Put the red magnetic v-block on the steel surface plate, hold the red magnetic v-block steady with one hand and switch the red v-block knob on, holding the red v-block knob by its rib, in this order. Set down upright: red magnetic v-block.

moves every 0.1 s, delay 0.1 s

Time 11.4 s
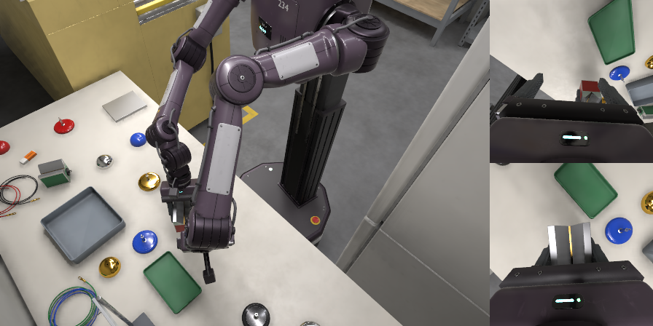C553 R450732375502591459400500494060e458657480 L469714346498595530400500494110e492605384

B517462424
B518461421
B519460420
B519459420
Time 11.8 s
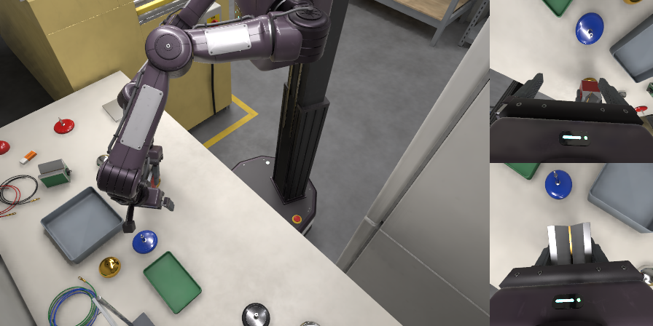C553 R415732412492591459402500518060e447657513 L426715380506595530402500518110e458605411

R503492502 B518460421
B518461423
B517463426
B516465430
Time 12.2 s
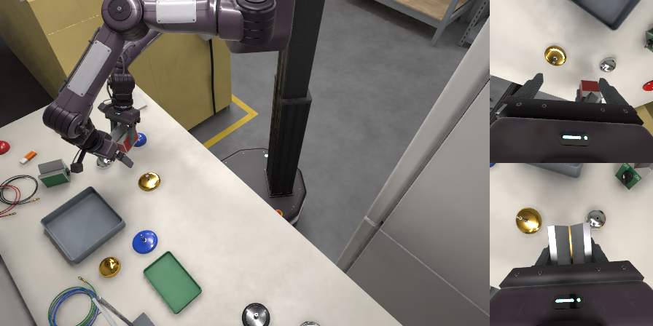C553 R389732457483591462409500541060e444657546 L393714423512595527409500541110e431605446

B515468435
B515470441
B513474448
B511478455
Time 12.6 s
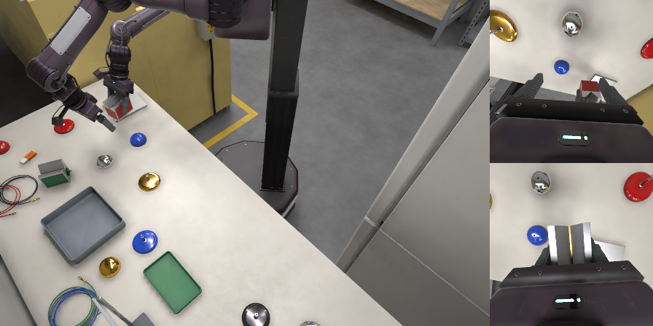C553 R377732495476591466418500557060e448657572 L374714461517595524418500557110e416605476

B509482464
B507486473
B505491482
B502496490
